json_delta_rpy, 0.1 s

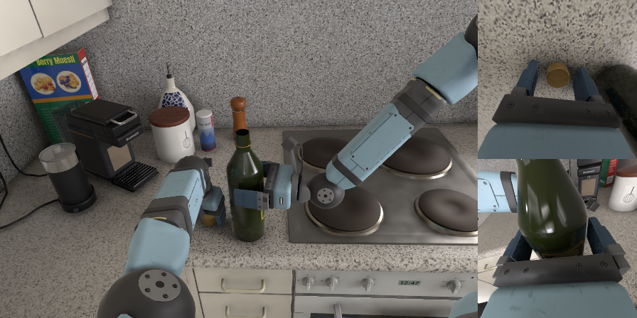R 659 -211 152, 82 58 0, 58 -82 0, 94. L 757 -161 16, 12 -21 -97, -87 -50 0, 62. Camera 206 157 613, 65 -51 -56, -65 -76 -7

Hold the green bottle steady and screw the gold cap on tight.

{"left": {"grip": 0.23}}
